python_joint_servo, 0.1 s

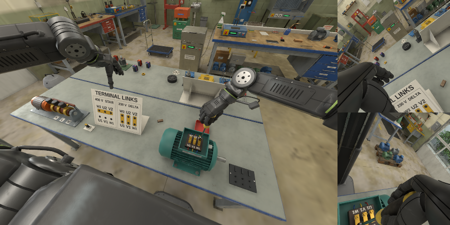R joints 96 31 -101 92 131 -73 -78, 448 -45 404, 0 -2 -100, -64 77 -2, 21, tips 14 21 104, 18 53 105, 3 56 104, -10 49 102, -23 52 92. L joints 8 109 4 124 84 -64 53, 443 370 528, 0 0 -100, -98 -21 0, 81, tips 13 10 103, 18 -89 104, 3 -90 105, -11 -90 102, -24 -88 86. Torso joints 935. Base. Camera 126 26 801, 61 21 -77, 33 -94 0
right.servo_j([1.679, 0.543, -1.759, 1.603, 2.282, -1.266, -1.356])
right.gripper.move(0.021)
right.move_thumb(0.014, 0.021, 0.104)
right.move_index(0.018, 0.053, 0.105)
right.move_middle(0.003, 0.056, 0.104)
right.move_ring(-0.010, 0.049, 0.102)
right.move_little(-0.023, 0.052, 0.092)
left.servo_j([0.136, 1.905, 0.067, 2.172, 1.461, -1.117, 0.918])
left.gripper.move(0.081)
left.move_thumb(0.013, 0.010, 0.103)
left.move_index(0.018, -0.089, 0.104)
left.move_middle(0.003, -0.090, 0.105)
left.move_ring(-0.011, -0.090, 0.102)
left.move_little(-0.024, -0.088, 0.086)
torso.move(0.935)
base.move(0.000, 0.000, 0.000)

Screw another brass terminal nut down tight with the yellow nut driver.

right.servo_j([1.686, 0.566, -1.791, 1.642, 2.264, -1.179, -1.260])
right.gripper.move(0.006)
right.move_thumb(0.014, 0.048, 0.094)
right.move_index(0.017, 0.041, 0.100)
right.move_middle(0.004, 0.042, 0.099)
right.move_ring(-0.010, 0.047, 0.101)
right.move_little(-0.023, 0.053, 0.092)
left.servo_j([0.139, 1.903, 0.063, 2.176, 1.457, -1.118, 0.921])
torso.move(0.936)
